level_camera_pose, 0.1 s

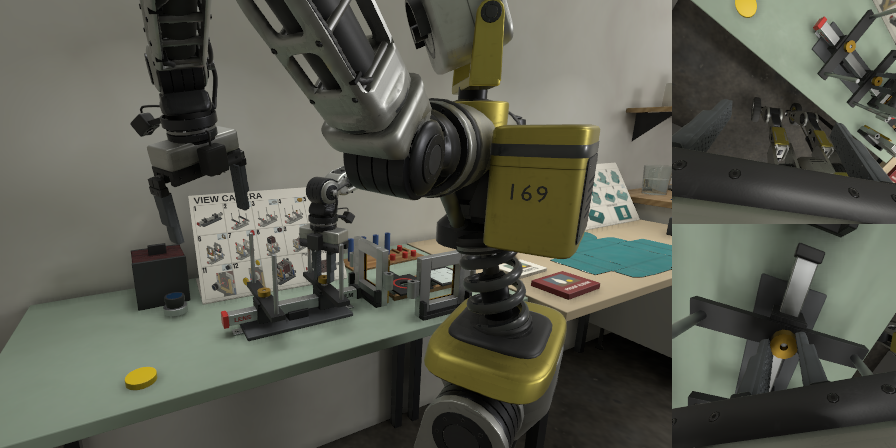R -32 351 883, 0 100 1, 84 0 -55, 27. L -186 128 559, 3 97 26, 59 -23 77, 110. Base. Camera 450, 0 24 97, 100 1 0
R492588471500600501584500445027 L454532390503597526559477577110 B500500500

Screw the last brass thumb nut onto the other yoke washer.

R492588470500600501584500446042
